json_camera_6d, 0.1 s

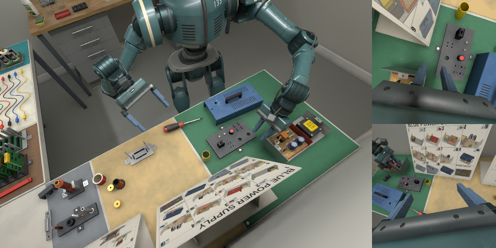R -108 -28 604, 66 70 26, -60 70 -37, 110. L 295 38 708, -25 67 70, -51 -71 49, 34. Base. Camera 747, -9 -52 -85
{"right": {"position": [-0.108, -0.028, 0.604], "rotation": [0.443, -0.093, -0.891, -0.603, 0.705, -0.374], "gripper": 0.110}, "left": {"position": [0.295, 0.038, 0.708], "rotation": [-0.822, 0.239, -0.516, -0.512, -0.706, 0.488], "gripper": 0.034}, "base": [0.000, 0.000, 0.000]}

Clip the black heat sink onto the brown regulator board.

{"right": {"position": [-0.108, -0.028, 0.604], "rotation": [0.443, -0.094, -0.892, -0.603, 0.705, -0.374], "gripper": 0.110}, "left": {"position": [0.236, 0.049, 0.716], "rotation": [-0.822, 0.238, -0.517, -0.512, -0.706, 0.489], "gripper": 0.034}, "base": [0.000, 0.000, 0.000]}
